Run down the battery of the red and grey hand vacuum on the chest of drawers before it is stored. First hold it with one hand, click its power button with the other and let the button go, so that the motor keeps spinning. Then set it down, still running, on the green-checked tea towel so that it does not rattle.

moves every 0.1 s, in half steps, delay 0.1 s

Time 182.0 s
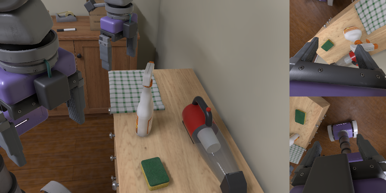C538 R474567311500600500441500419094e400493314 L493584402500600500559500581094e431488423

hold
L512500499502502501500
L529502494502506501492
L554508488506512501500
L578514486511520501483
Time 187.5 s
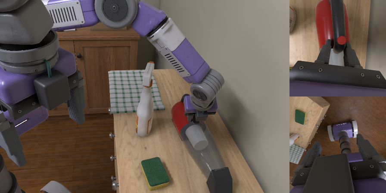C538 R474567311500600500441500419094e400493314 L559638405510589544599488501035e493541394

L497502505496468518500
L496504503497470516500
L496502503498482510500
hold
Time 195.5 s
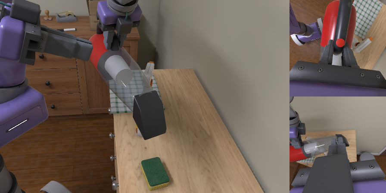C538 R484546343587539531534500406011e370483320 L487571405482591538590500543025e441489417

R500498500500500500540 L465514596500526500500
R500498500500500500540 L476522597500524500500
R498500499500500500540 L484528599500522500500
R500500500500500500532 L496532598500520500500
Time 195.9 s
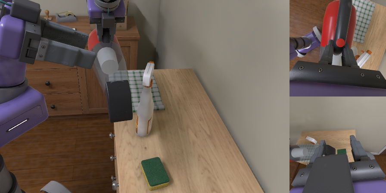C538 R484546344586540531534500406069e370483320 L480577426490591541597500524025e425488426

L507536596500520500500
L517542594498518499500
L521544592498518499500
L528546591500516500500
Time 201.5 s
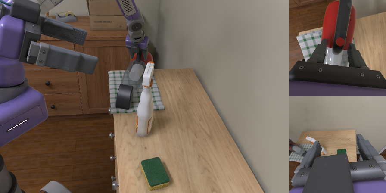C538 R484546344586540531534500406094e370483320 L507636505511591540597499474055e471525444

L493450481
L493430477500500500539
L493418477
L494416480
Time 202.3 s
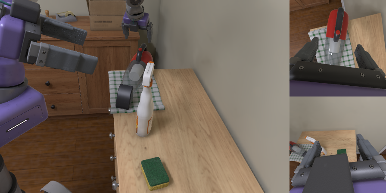C538 R484546344586539531534500406094e370483320 L505607498511591541597499474094e458505436

L500486500
R500500500
hold
L500500500
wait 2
L502500501
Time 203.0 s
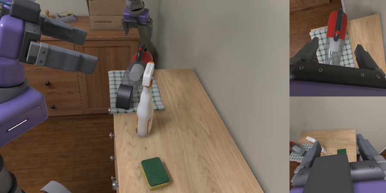C538 R484546344586539531534500406094e370483320 L505605497511591541597500474094e456503435

hold
hold
hold
hold
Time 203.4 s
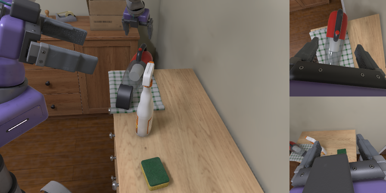C538 R484546344586539531534500406094e370483320 L505605498511591541597500474094e456503435

hold
hold
hold
hold
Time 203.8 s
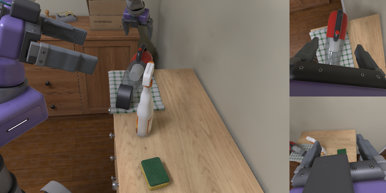C538 R484546344586540531534500406094e370483320 L505605498511591541597500474094e456503435

done
